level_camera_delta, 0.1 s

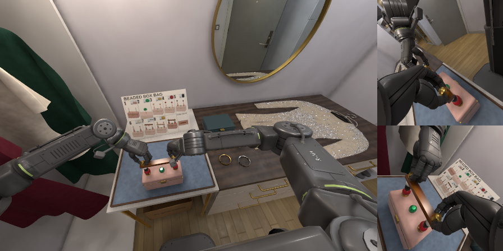R -63 487 292, -7 100 -5, -62 0 78, 15, tips 12 25 104, 20 53 105, 6 53 105, -8 35 48, -18 35 43. L -195 487 268, 0 100 -9, -100 0 3, 15, tips 12 -26 104, 20 -54 105, 5 -52 105, -9 -36 47, -18 -35 43. Base. Camera 1539, 0 71 71, 100 0 0

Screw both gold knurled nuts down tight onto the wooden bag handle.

R500499500500505499501t500499500i500501500m500501500r500499500l500499500 L500499499500506500501t500501500i500499500m500499500r501501500l501501501 B500500500
